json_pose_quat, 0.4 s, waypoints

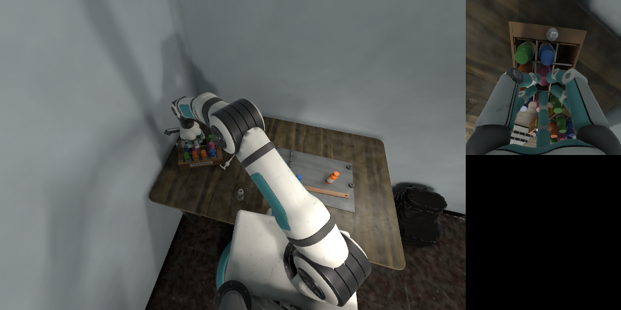R 509 509 127, 0 0 -100, 89 -46 0, 26, tips 0 -21 146, 21 -7 146, 13 17 146, -12 17 146, -19 -6 146. Base. Camera 10 205 923, 51 10 -86, 20 -98 0
{"arm": {"position": [0.509, 0.509, 0.127], "rotation": [0.000, 0.856, 0.517, 0.002], "gripper": 0.026, "thumb": [0.000, -0.021, 0.146], "index": [0.021, -0.007, 0.146], "middle": [0.013, 0.017, 0.146], "ring": [-0.012, 0.017, 0.146], "little": [-0.019, -0.006, 0.146]}, "base": [0.000, 0.000, 0.000]}

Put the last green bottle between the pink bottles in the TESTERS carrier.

{"arm": {"position": [0.490, 0.431, 0.161], "rotation": [-0.001, 0.817, 0.577, 0.000], "gripper": 0.028, "thumb": [0.000, -0.022, 0.146], "middle": [0.013, 0.018, 0.146], "ring": [-0.013, 0.018, 0.147], "little": [-0.021, -0.007, 0.146]}}
